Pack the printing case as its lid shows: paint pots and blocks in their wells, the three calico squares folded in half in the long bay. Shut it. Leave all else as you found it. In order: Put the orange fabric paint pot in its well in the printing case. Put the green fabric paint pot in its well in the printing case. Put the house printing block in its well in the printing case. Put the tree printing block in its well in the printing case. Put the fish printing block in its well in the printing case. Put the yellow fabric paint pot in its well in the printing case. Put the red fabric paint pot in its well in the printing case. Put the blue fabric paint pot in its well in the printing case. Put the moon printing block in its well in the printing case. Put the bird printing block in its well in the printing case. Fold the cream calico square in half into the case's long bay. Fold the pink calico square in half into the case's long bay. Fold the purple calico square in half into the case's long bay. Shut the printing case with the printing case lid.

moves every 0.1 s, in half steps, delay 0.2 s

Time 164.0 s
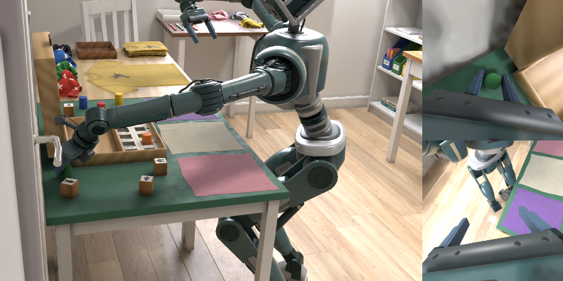C524 R504633784553574459438500421110e549593822 L404688593448582525543500590035e504627595

hold
L500500500500500500497
hold
L500500500500500500497
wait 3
L504486499
L511470499502498501500
L522450503502496501500
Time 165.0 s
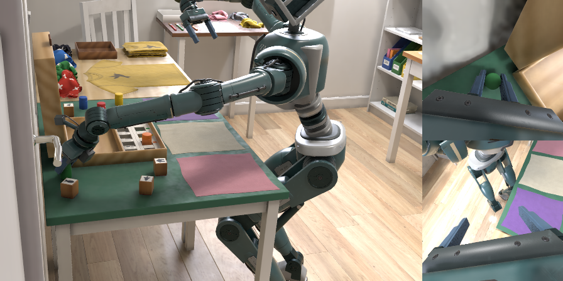C524 R504633784553574459438500421110e549593822 L404688593448582525543500590031e505626594

L535440514500494500500
L550442526500490500500
L562452534501488498500
L564458541501486498500
L559464550500484500500
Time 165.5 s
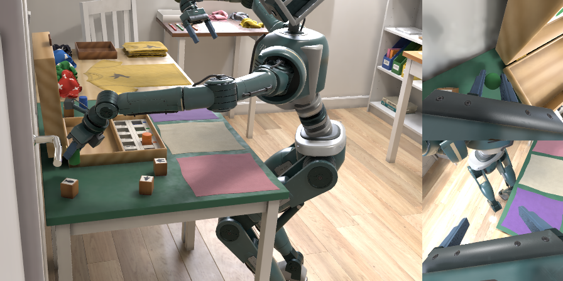C524 R504633784553574459438500421110e549593822 L413674597446582522537500593031e519620584

L544478562500484500500
L536490574501482498500
L530496580501480498500e499492502
L527500581501480498500e489482507
L528500584500480500500
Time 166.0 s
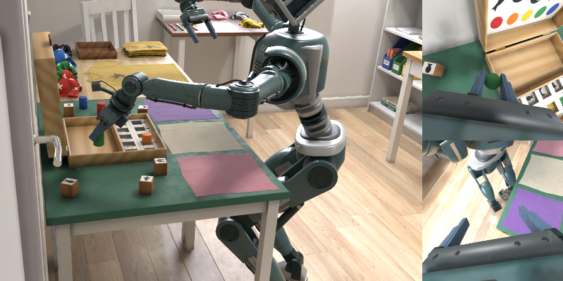C524 R504633784553574459438500421110e549593822 L426667613444582513522500597031e527621579

L529500582500480500500
L528500584503480499500
L526500583503480499500
L527500581501480498500
L528498584500478500500
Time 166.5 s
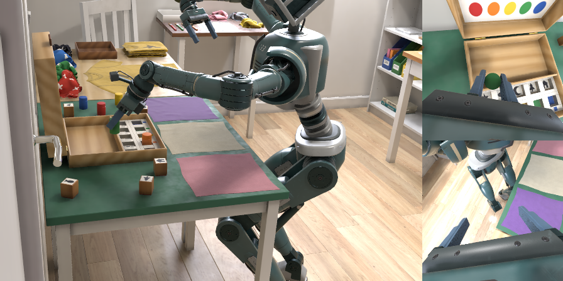C524 R504633783553574459438500421110e549593822 L434667636443582502504500600031e519615584

L530498584502478501500e444462553
L529500582502480501500e443462561
L529500582501480498500e443464567
L529502582501480498500
L526504577500482500500
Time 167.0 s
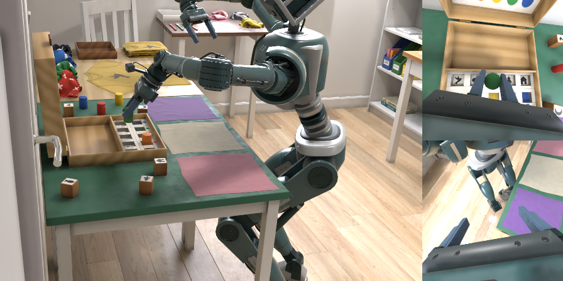C524 R504633783553574459438500421110e549593822 L442667658443582491485500599031e504606599

L525516568500484500500
L516540546502488501500
L506562519e476516532
L501558504e486516516
L499540502e490518509
